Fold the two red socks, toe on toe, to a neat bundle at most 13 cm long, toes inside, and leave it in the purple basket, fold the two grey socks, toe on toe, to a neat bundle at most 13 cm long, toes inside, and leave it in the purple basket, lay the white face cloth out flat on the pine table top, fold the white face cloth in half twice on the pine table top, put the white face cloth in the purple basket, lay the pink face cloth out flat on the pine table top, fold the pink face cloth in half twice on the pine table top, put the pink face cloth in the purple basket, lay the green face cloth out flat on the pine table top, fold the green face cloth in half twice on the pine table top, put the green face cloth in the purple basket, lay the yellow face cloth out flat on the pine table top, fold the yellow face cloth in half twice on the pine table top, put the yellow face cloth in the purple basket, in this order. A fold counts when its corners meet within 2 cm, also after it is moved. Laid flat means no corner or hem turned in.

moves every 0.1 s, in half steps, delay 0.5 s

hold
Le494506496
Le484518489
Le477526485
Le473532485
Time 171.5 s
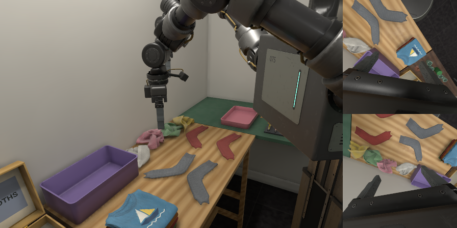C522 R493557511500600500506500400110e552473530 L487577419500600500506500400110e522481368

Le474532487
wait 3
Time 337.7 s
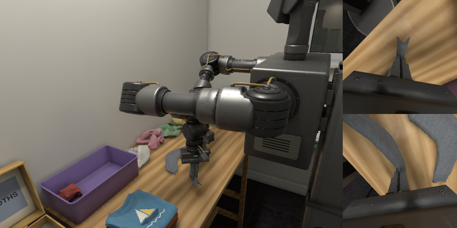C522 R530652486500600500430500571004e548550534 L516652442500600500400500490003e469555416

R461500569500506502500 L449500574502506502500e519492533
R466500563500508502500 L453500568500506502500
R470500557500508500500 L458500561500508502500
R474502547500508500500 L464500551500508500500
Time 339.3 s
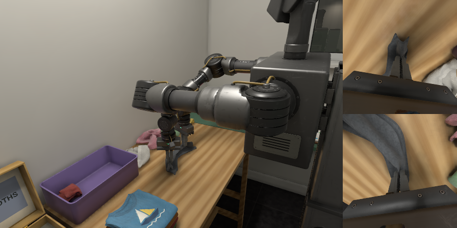C522 R511659520500600500441500581004e556555543 L491660479500600500400500505003e478558428

hold
R500500500 L500500500
hold
hold
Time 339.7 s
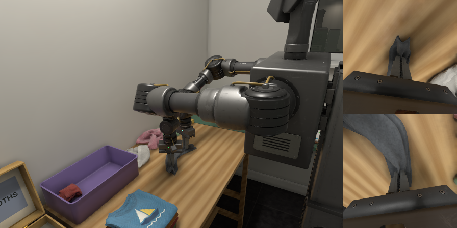C522 R513663519500600500441500581004e556557543 L493663478500600500400500504003e478561428

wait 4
R500504500 L502502500
R500506500 L502506498
R502508500 L502508498e502500502
R500506500500500500538 L502508498500500500539
R500506500
hold
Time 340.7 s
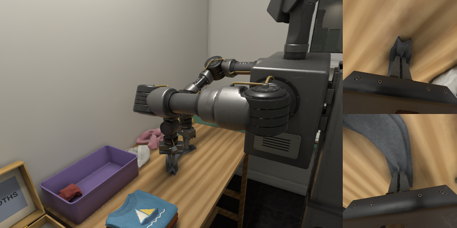C522 R513663519500600500441500581004e556558543 L493664477500600500400500504003e478561428

hold
hold
hold
hold
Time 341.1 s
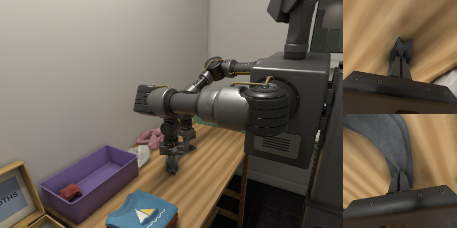C522 R513665519500600500441500581004e556559543 L494665477500600500400500504003e478562429

hold
hold
R500484500 L498486500
R500468500e502472504 L498470500
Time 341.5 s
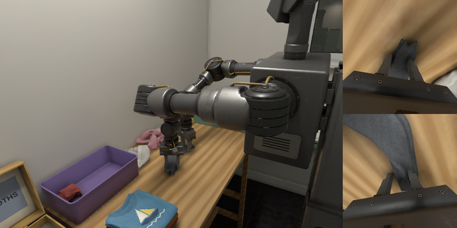C522 R513665519500600500441500581042e556559543 L494665477500600500400500505042e478562429

R500456500e506462506 L498456502
R502456500500502500500e504464506 L500456500500502500500
R504460500500514500500 L500462500500514502500
R506466504500526500500 L500472496500528502500
R510470506500532500500 L500476496500536500500
R510470510500534500500 L500478494500536500500
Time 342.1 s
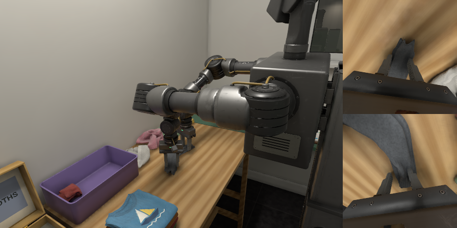C522 R513661519500600500441500581042e556557544 L494661477500600500400500505042e478560428

R514472509500534500500 L500478494500536500500
R514472511498534500500 L500480492502536502500e498470496
R516472511498532500500 L500480492502536500500
R516472513500532500500 L498480492502536500503
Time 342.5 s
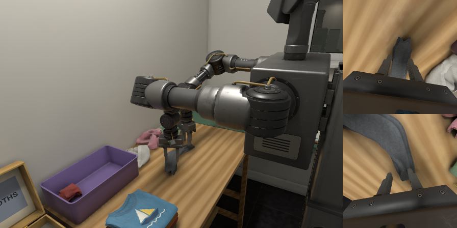C522 R514654519500600500451499587042e558551545 L493655477499600500401499517042e477554428

R518472513500534498500 L498480490500536500500
R517472515500534498500 L500482490500536502500
R517472515500534500500 L502482490500536502500
R519474515500534500500 L500482492502536502500
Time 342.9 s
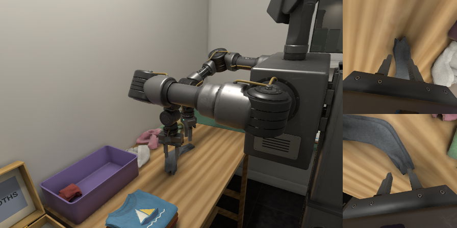C522 R517648521499600500472500596042e561548549 L494650476499600501409498540042e476549427

R519474515500534500500 L500484490502536500500
R517476515500532500500 L500484490500536500500
R517476515500532500500 L498484490500536500500e500472494
R519478515500534500500 L500484490500536500500
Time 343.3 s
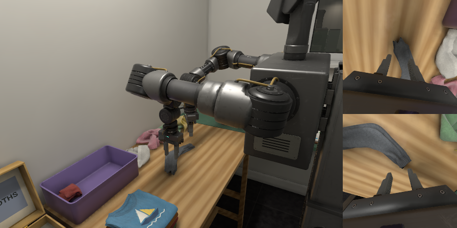C522 R520643524500600500495500600042e565546552 L493647474499600502421498562045e475544425

R519478515500534498500 L500486490502536502500
R518480513500534498500 L502486492502536502500
R514480511500534500500e520484511 L500488492502536500500
R514482511500534500500e516476507 L498488492500536500503
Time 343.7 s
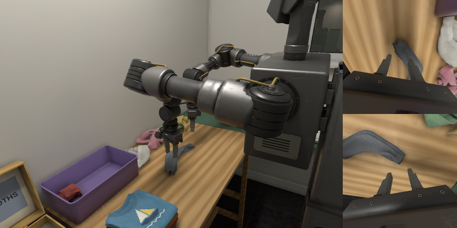C522 R523638527499600500517500598042e570543555 L493643472499600503439497579045e474540423

R514484511500532500500e514478505 L500490492500538500500
R514484511500532500503 L502490494500538502500
R512486508500534500500 L500490494502536502500
R508488506500532500500 L500492496502534500500
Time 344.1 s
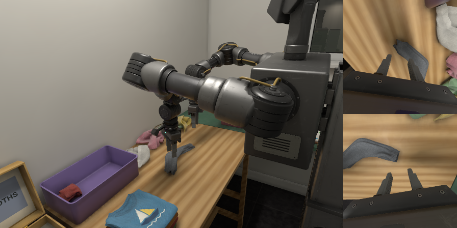C522 R527634530500600500540500592042e575541558 L494641470499600504460496592045e474536422

R504494504500522500500 L500496496500522500500
hold
hold
hold
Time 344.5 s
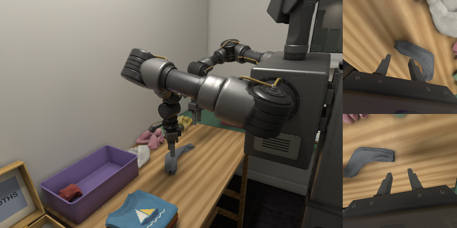C522 R530630532499600500559500580045e578538559 L494639469500600505485495599048e474532421

hold
R500498498
hold
hold
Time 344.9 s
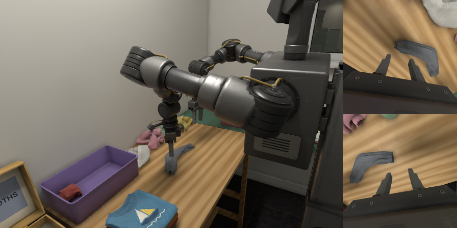C522 R530629532499600500569501572045e580537560 L494638469500600505498495600048e474531420

hold
L496538504502506500500
L492576510502510500500
L490604512502512500500
L490604512504512500500e492606504
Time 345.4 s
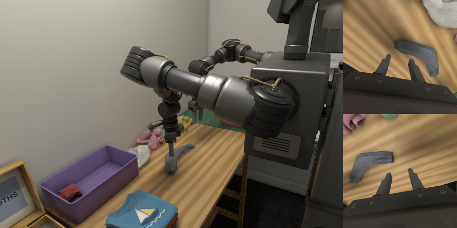C522 R530629532499600500569501572045e580537560 L494638469500600505497495600048e474531420

L494582508e488598494
L496554502e492568490
L498530500
L502528498
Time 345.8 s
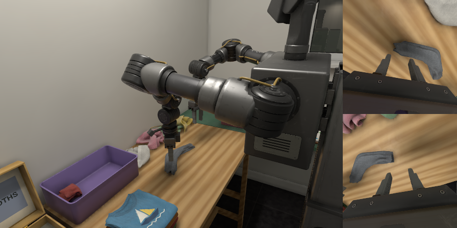C522 R531629532499600500569501572045e580537560 L493647470500600506502494600048e474537421

L502524500
L500518500
R500500500 L500510500
hold
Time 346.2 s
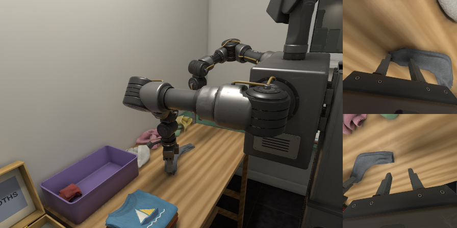C522 R530629532499600500569501572045e580537560 L491662471501600507506493600048e472554421

hold
L500504498500500500503
L500504500500500500503
L500502498500500500503
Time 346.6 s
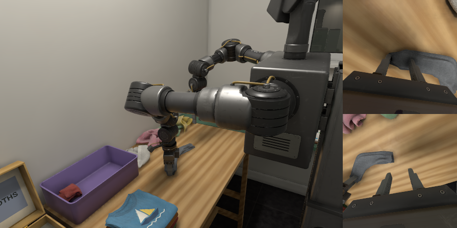C522 R530629532499600500569501572045e580537560 L492666471501600507506493600048e473558422

L500504498500502500497
hold
L500504498500500500500
hold
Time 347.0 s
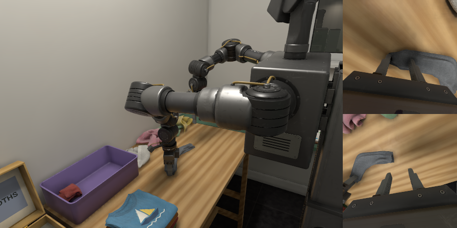C522 R531629532499600500569501572045e580537560 L492666471500600507506493600049e473558422

hold
L500502500
L500502500500500500497
L500502502
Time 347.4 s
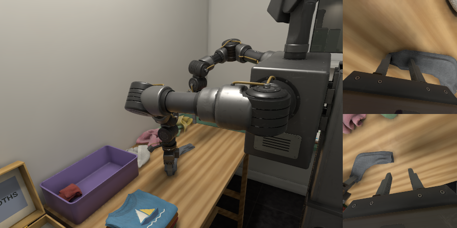C522 R531629532499600500569501572045e580537560 L492666471501600507507493600048e473558422

L500502504500500500497
L500502506
L502502506500500500497
L502502506
L502502508500500500497
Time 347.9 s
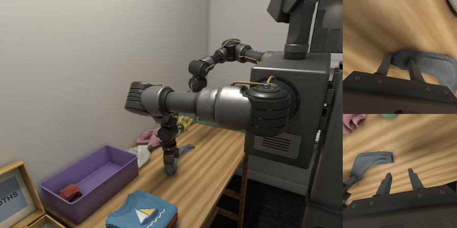C522 R530629532499600500569501572045e580537560 L491666471500600507506493600045e473558422

L502502508
L502502510500500500497
L502502510
L502502510500500500497
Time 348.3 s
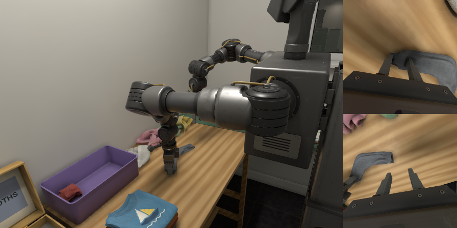C522 R530629532499600500569501572045e580537560 L491666472500600507506493600039e473558422

L502502508
L502502508502500500497
L502502508
L502502508500500500497
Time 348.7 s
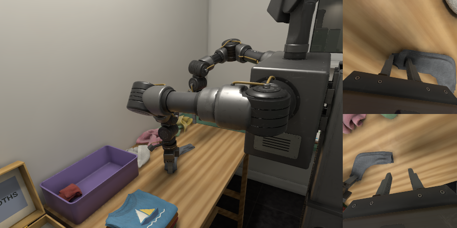C522 R530629532499600500569501572045e580537560 L492666474500600507506493600034e474558424

hold
L500502504500500500497
hold
L500502502500500500497
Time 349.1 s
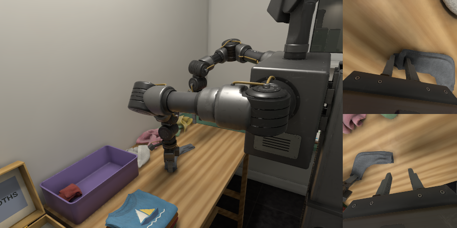C522 R530629532499600500569501572045e580537560 L492666475500600507506493600028e475558425

hold
L500502500500500500497
hold
L500502498500500500497
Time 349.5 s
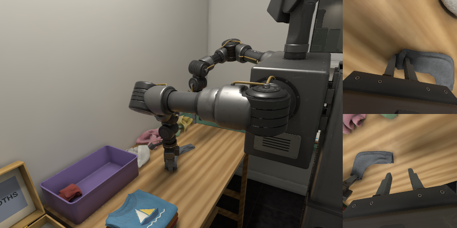C522 R531629532499600500569501572045e580537560 L492666476500600507506493600022e476559425

hold
L500502498500500500497
hold
L500502500498500500497
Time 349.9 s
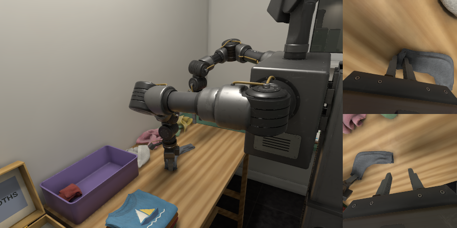C522 R531629532499600500569501572045e580537560 L492666477500600507506493600017e476559426

hold
L500502498500500500497
L500502498
hold
